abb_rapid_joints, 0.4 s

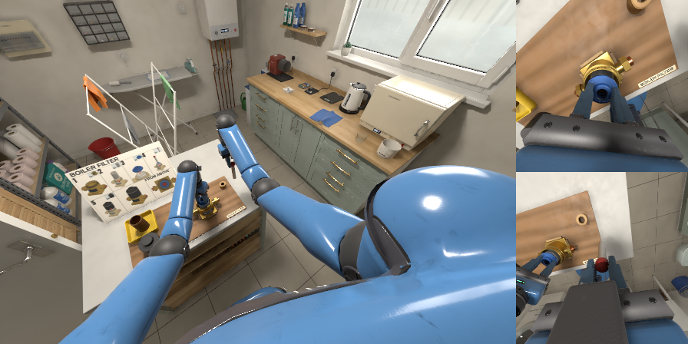R joints -5 48 63 0 -111 0, 682 -163 256, 0 0 -100, 9 -100 0, 25. L joints -19 40 55 0 -95 164, 632 30 132, 0 0 -100, -57 -82 0, 32. Torso joints 832. Base. Camera 101 -33 874, 59 -27 -76, -42 -91 0
T_ROB_R: MoveAbsJ [-5.1,47.9,63.1,-0.1,-111.0,0.0], vmax, fine, tool0;
T_ROB_R: g_MoveTo 25.1;
T_ROB_L: MoveAbsJ [-18.6,40.1,55.4,-0.1,-95.4,163.8], vmax, fine, tool0;
T_ROB_L: g_MoveTo 32.2;
Set_torso [831.7];
Set_base [0.0,0.0,0.0];

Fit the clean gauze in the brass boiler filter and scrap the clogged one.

T_ROB_R: MoveAbsJ [-5.1,47.9,63.3,-0.1,-111.1,0.0], vmax, fine, tool0;
T_ROB_R: g_MoveTo 0.4;
T_ROB_L: MoveAbsJ [-18.6,40.2,55.2,-0.1,-95.3,163.9], vmax, fine, tool0;
T_ROB_L: g_MoveTo 60.2;
Set_base [-0.1,0.1,0.0];
